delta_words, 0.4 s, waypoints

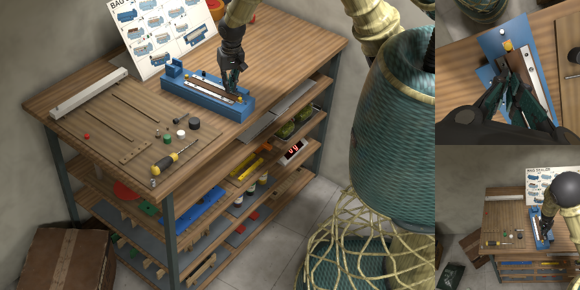R 46 1195 1507, -2 100 3, -96 -1 -27, 7. Base. Camera 1276, 0 70 71, 100 0 0

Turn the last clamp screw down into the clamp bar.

R right 6 tipaway 1 cw 38 tipright 1 close 7 B500500500
